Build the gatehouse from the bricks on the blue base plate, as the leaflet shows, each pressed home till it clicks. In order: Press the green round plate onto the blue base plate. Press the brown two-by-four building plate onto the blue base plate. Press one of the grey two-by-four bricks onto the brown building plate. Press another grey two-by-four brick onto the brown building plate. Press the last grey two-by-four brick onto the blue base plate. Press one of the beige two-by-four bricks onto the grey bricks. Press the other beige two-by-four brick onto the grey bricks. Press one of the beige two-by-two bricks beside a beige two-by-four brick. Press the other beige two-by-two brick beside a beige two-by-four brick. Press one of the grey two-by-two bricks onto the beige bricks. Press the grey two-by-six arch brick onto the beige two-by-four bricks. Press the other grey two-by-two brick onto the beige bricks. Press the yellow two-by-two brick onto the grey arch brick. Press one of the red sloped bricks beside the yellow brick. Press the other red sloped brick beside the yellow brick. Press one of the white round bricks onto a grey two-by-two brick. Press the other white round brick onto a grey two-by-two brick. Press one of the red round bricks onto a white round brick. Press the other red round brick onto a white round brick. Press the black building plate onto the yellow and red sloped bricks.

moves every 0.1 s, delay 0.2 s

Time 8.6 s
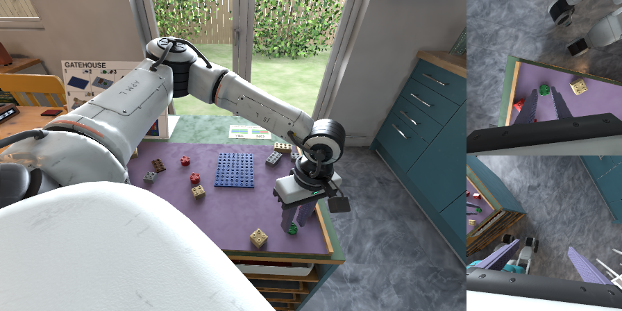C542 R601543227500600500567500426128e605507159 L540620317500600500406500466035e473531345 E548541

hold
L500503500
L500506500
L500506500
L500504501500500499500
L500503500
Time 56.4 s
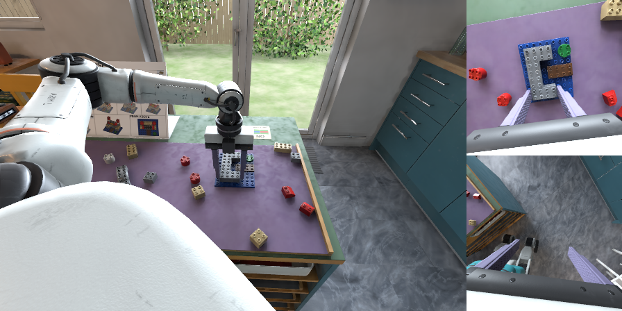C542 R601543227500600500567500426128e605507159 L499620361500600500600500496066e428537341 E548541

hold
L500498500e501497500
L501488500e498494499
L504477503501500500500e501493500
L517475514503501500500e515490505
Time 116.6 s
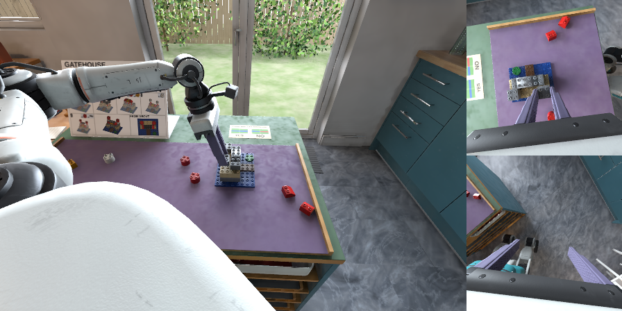C542 R601543227500600500567500426128e605506159 L494603362528596499496500400031e408539329 E548541

L501511500
L501509501
L501507500
L500507500
L500508500
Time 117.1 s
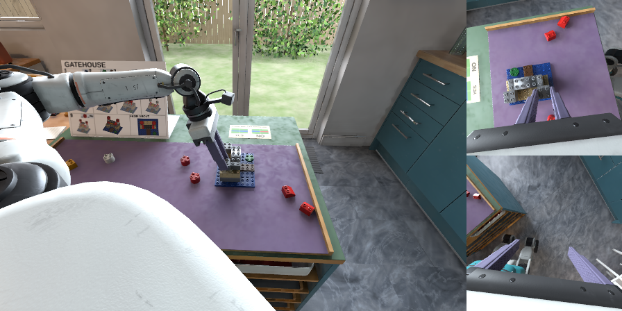C542 R601543227500600500567500426128e605506159 L495608361531595499495500400031e407540328 E548541

L500508500
L500508500
L500509500
L500509500
L500508500
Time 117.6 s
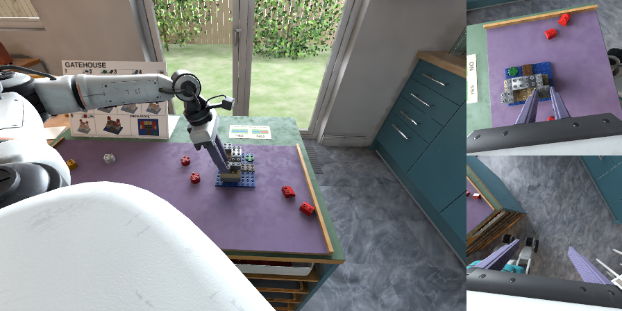C542 R601543227500600500567500426128e606507159 L495610362531595499495500400031e407540329 E548541

L500504500
L500500500
L500499500
hold
hold
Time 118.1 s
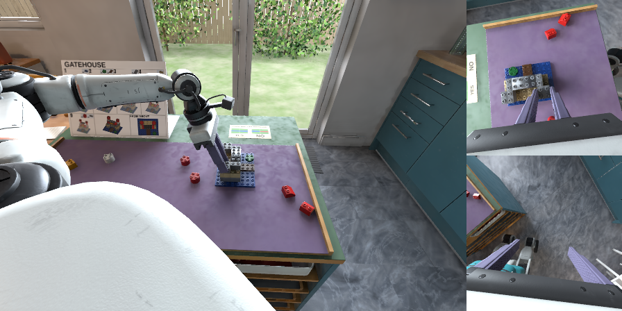C542 R601543227500600500567500426128e605506159 L495610361531595499495500400031e407540328 E548541

hold
L500499500
hold
L501498500
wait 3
L499494500
L500489500
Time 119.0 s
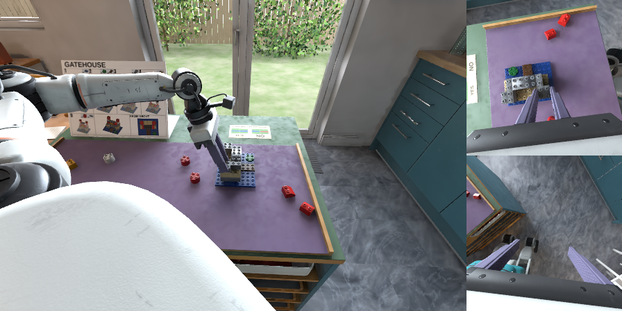C542 R601543227500600500567500426128e605506159 L495610361531595498495500400031e407540329 E548541

L501492500500500500500
hold
L501500500
L501501500
L500504500
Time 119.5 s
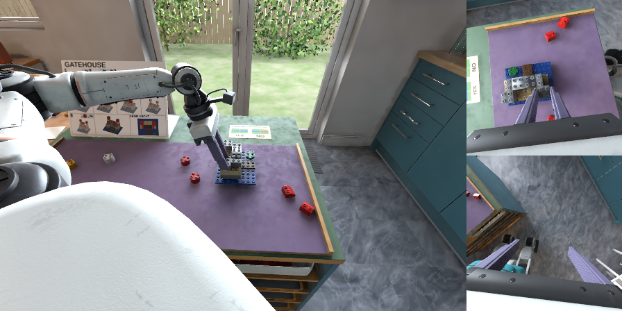C542 R601543227500600500567500426128e605506159 L495607361530595498495500400031e407540329 E548541

L500506500
L500505500
L500504500
L500503500
L500503500
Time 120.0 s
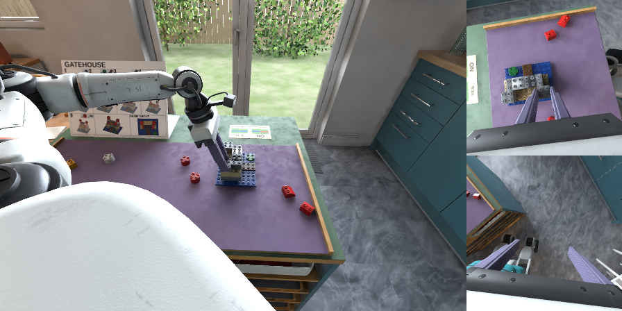C542 R601543227500600500567500426128e605506159 L495609361531595498495500400031e408540329 E548541

L499503500
L499503500
L499504500
L499505500
hold
hold
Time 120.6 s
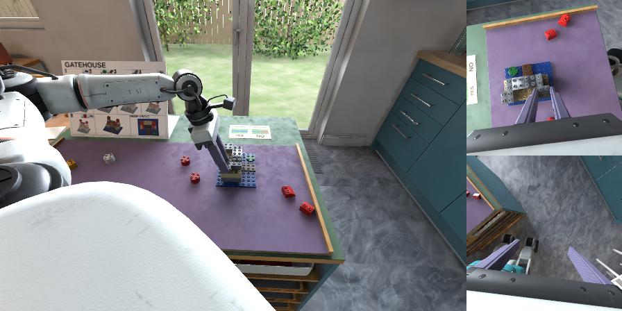C542 R601543227500600500567500426128e605507159 L496610361531595499495500400031e408540329 E548541

L499501500
L499496500
hold
L501497500
L501498500
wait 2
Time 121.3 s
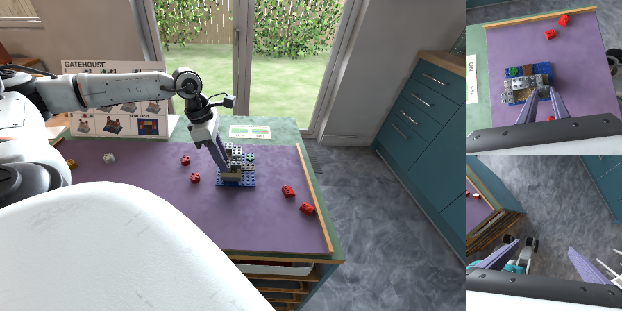C542 R601543227500600500567500426128e605506159 L495609361530595498495500400031e408540329 E548541

L500494500
L500489500
hold
L501498500
L501501500
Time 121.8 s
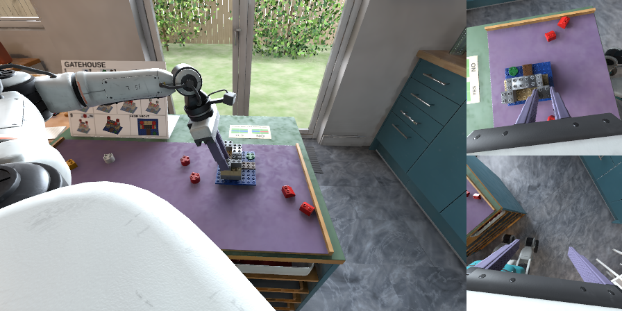C542 R601543227500600500567500426128e605506159 L495607361531595498495500400031e407540329 E548541

L501502500
L500504500
L500506500
L500505500
L500504500
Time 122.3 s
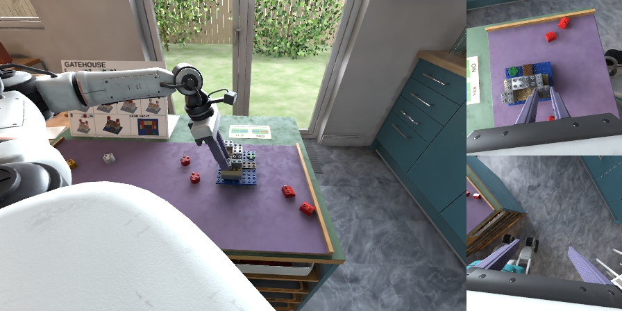C542 R601543227500600500567500426128e605506159 L496607361531595498495500400031e408540329 E548541

L500503500
L500503500
L500502500
L499503500
L499503500
